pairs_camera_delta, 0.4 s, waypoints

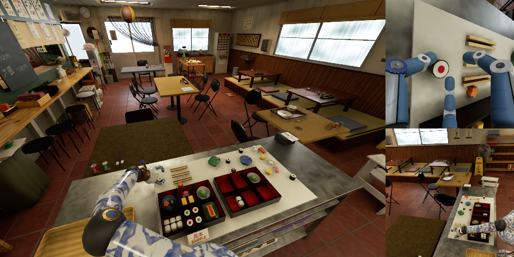R -200 293 904, 31 32 90, 94 -22 -24, 47, tips 0 -31 147, 27 16 147, -27 16 147. Base. Camera 1598, 0 -84 -55

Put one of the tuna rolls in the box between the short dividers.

position x=+0 y=+5 z=+3 rotation rx=+0.0 ry=+0.0 rz=+0.0 grip=-4 thumb thumb_x=+0 thumb_y=+3 thumb_z=+0 index index_x=-3 index_y=-2 index_z=+0 middle middle_x=+3 middle_y=-2 middle_z=+0 | base forward=+0 left=+0 turn_left=+0.0
